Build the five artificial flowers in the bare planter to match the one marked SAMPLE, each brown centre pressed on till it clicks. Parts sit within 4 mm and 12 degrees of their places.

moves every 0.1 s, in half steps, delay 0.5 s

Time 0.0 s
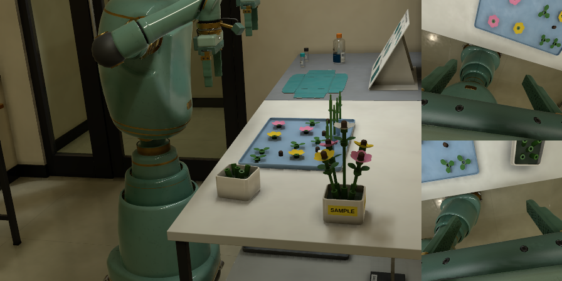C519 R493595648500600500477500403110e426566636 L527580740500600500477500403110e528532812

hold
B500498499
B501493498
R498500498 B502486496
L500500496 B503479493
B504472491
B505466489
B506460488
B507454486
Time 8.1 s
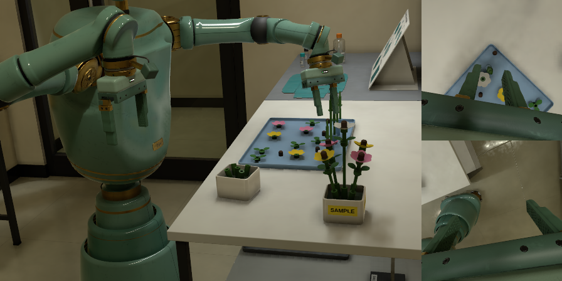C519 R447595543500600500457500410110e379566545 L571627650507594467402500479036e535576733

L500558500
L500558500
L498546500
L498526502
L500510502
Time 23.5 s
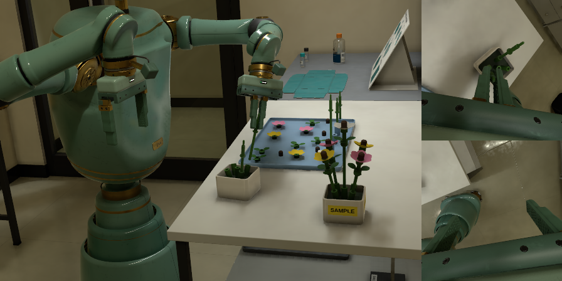C519 R447595543500600500457500410110e379566545 L519622615483589458405473482008e533575710

hold
hold
hold
L496510498500500500500
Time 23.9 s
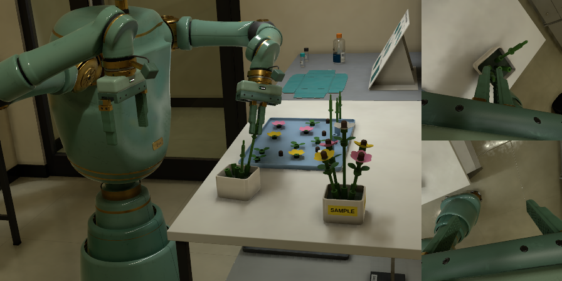C519 R447595543500600500457500410110e379566545 L518626614483589458405473482008e533577709

L494522499
L494526499
L494522499
L496514498
L498506500500500500518
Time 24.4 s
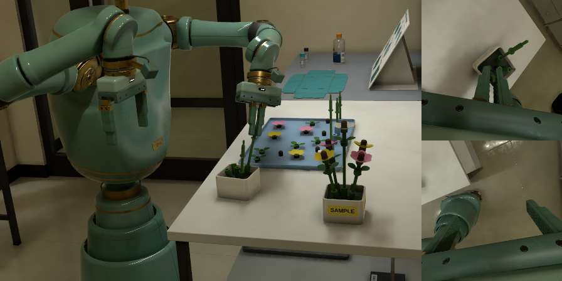C519 R447595543500600500457500410110e379566545 L517626614483589458405473482008e533577709

hold
L500500500
hold
hold
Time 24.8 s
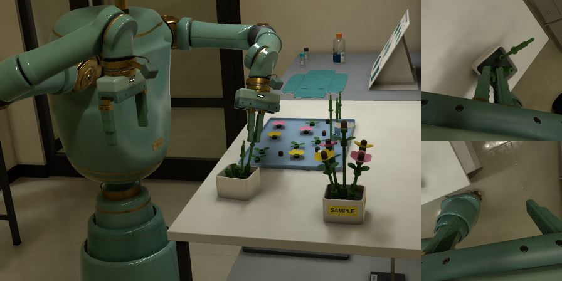C519 R447595543500600500457500410110e379566545 L516632614483589458406473482008e532580708

hold
L504480504
L511460505
L515452511
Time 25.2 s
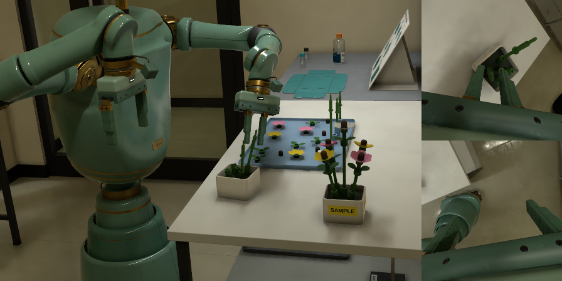C519 R447595543500600500457500410110e379566545 L516632613483589458406473481026e532580708

L522452520502502498500
L536454539502504496500
L549456556502504496510
L559462571502504496500
L566470582501506494500
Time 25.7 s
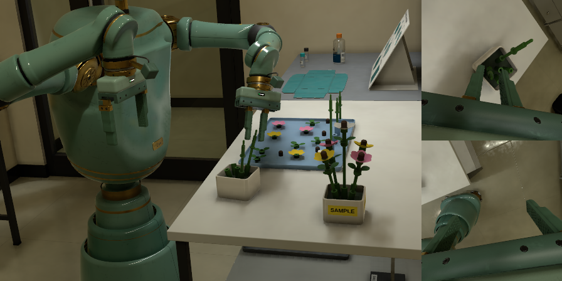C519 R447595543500600500457500410110e379566545 L517628614483589458406473481026e532578709

L569478588503506494500
L571484592503506494500
L571490592503508492500
L569496592503508492500
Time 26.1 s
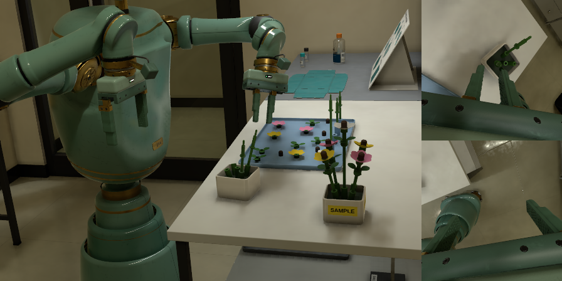C519 R447595543500600500457500410110e379566545 L525619621484590459405475483026e534573716

L569500592503508492500e490496565
L569502592503508492500
L569502592503508490500
L569506592503506490500
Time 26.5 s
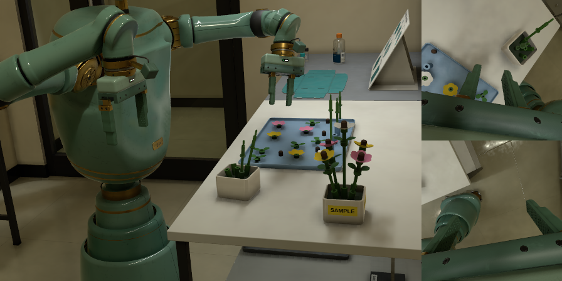C519 R447595543500600500457500410110e379566545 L541613642487591461403480488036e535571735

L567510592503506492500
L567512592501506492500
L567514592501506492500
L565518590501506492500
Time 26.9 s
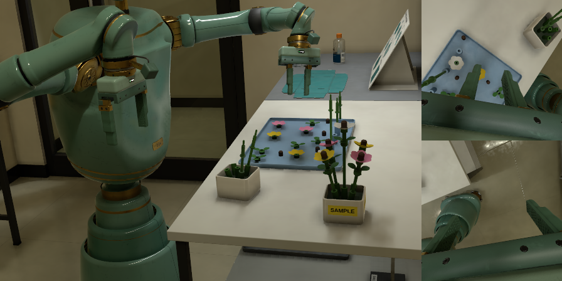C519 R447595543500600500457500410110e379566545 L554613659489592463401486493036e533571746

L565522588501506492500
L562526585501506492500
L555530575503504494500
L544532562502502496500
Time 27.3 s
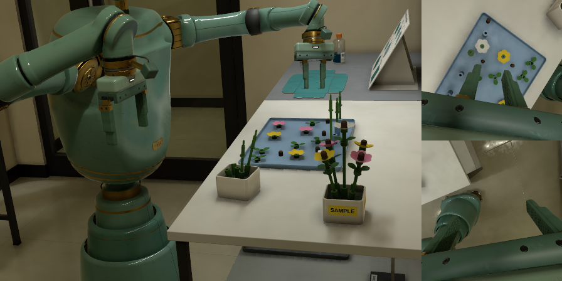C519 R447595543500600500457500410110e379566545 L570615681494593464400493498036e529574758

L530532539502502496500
L516530523
L507518509
L502508504500500498500
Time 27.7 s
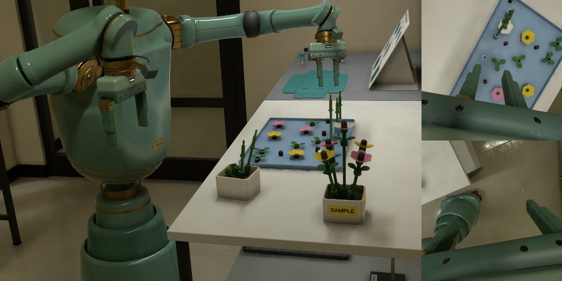C519 R447595543500600500457500410110e379566545 L582620697496594465400497503036e528576761

L500502500
hold
hold
hold
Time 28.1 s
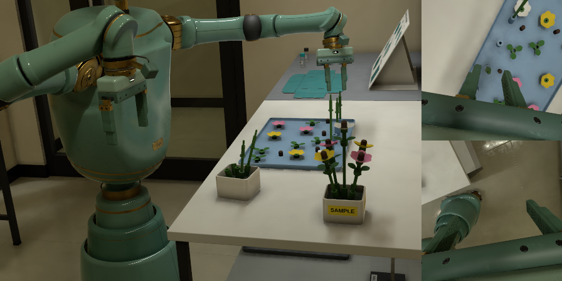C519 R447595543500600500457500410110e379566545 L589627707498594466400499505036e527579761

hold
L498498498
hold
hold
hold
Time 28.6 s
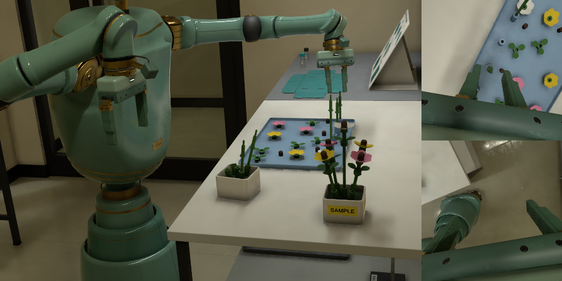C519 R447595543500600500457500410110e379566545 L589628707499594466400500505036e527579762

L498508500
L498520500500500502500
L498540500e500510498
L500556500e500516496
L500556502
L500544502
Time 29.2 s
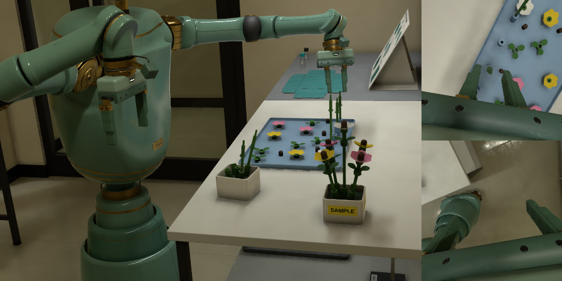C519 R447595543500600500457500410110e379566545 L589628707499594466400500505036e527580762

L498526500
hold
L500500500
hold
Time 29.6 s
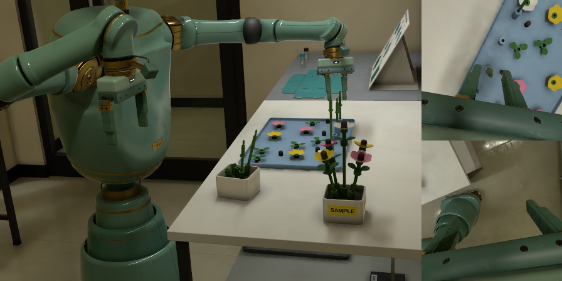C519 R447595543500600500457500410110e379566545 L589636707497594466400499505036e527582761

L498500500500500500464
hold
hold
L500498500
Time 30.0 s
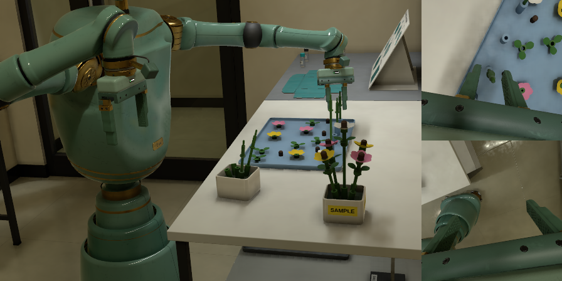C519 R447595543500600500457500410110e379566545 L589642707498594466400499505036e527584760

hold
hold
hold
L498484500
L498468500
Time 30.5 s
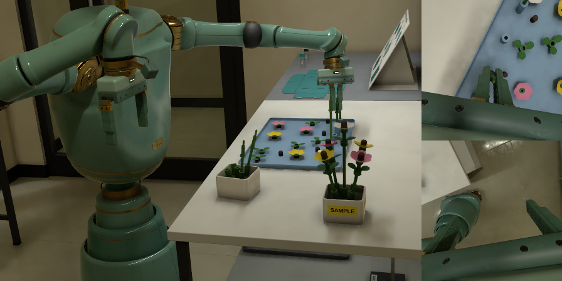C519 R447595543500600500457500410110e379566545 L589642707498594466400499505008e527584760

L500450502
L498442500
L485446487
L469454471502502498500
L451462452502504498500
L438468438502506498500
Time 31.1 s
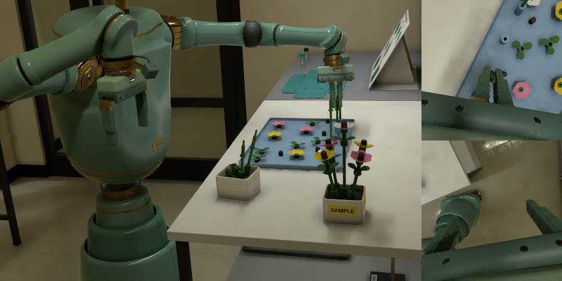C519 R447595543500600500457500410110e379566545 L589639707498594466400499505008e527583761

L427474429502506498500
L425476425502506496500e504482496
L420480421504506496500
L422482421504506496500
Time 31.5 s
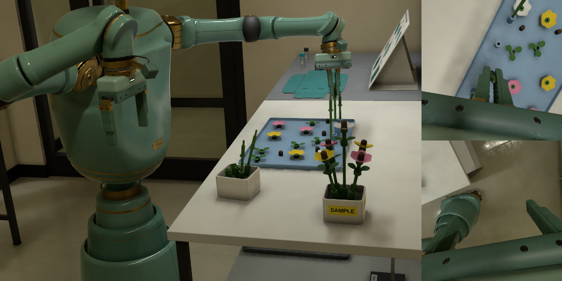C519 R447595544500600500457500410110e379566545 L586628704499594466400500505008e527579763

L422484421504508496500
L422488423502508496500
L422488423502508496500
L423488425504508496500
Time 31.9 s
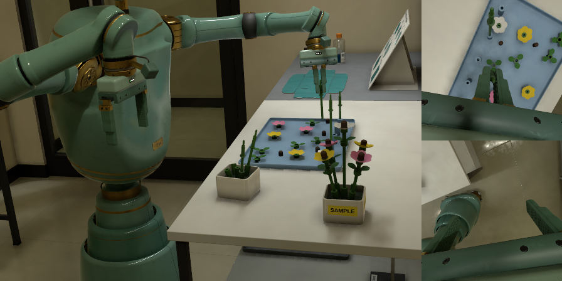C519 R447595544500600500457500410110e379566545 L572622690500595468400503509008e527576763

L422490423503508494500
L422492423503508494500
L422492421501508494500
L422494423501508494500
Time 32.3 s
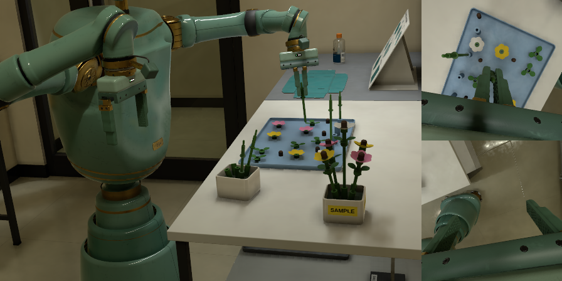C519 R447595543500600500457500410110e379566545 L555619673503596471401507514008e530574756

L425494425501506494500
L424496423503506494500
L424496423504508496500
L424498423502508496500
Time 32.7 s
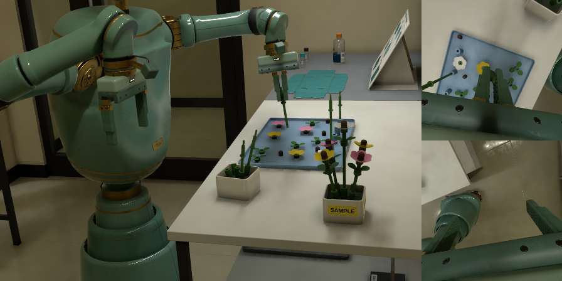C519 R447595543500600500457500410110e379566545 L539617656506596473402511519008e534570743

L424500423501506494500
L422502421501506494500
L427504425499506494500
L431508426500506496500
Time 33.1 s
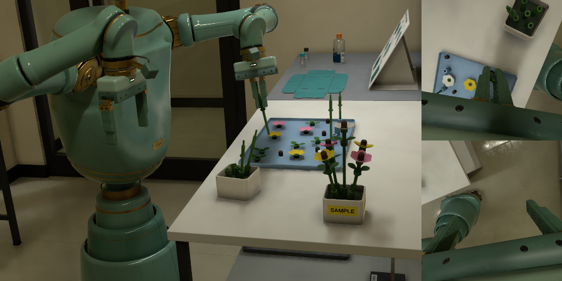C519 R447595544500600500457500410110e379566545 L521616637509596475404516525008e534564718

L437512434500504496500
L447516445
L466522461500502498500
L482524476
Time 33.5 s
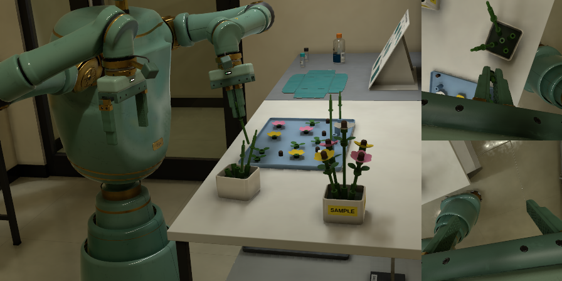C519 R447595543500600500457500410110e379566545 L505616620512597477406519530008e528561696

L493516489498502500500
L500506498
hold
L500500502
